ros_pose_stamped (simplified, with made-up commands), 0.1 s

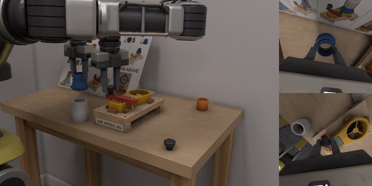R 354 -116 110, 0 0 -100, 92 -39 0, 30. L 447 116 100, 0 0 -100, 0 -100 0, 49. Base. Camera -337 -677 369, 80 52 -30, 55 -84 1
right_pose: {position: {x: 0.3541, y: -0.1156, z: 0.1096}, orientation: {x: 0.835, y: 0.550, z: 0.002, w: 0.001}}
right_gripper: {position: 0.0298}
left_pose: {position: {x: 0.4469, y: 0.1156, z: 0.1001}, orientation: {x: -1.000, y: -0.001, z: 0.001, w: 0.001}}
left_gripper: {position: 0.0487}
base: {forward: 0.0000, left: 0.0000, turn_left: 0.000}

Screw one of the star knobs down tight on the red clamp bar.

right_pose: {position: {x: 0.3537, y: -0.1169, z: 0.1097}, orientation: {x: 0.949, y: 0.315, z: 0.000, w: -0.003}}
right_gripper: {position: 0.0000}
left_pose: {position: {x: 0.4470, y: 0.1152, z: 0.1004}, orientation: {x: -1.000, y: -0.001, z: 0.001, w: 0.002}}
left_gripper: {position: 0.0388}
base: {forward: -0.0001, left: 0.0000, turn_left: 0.000}
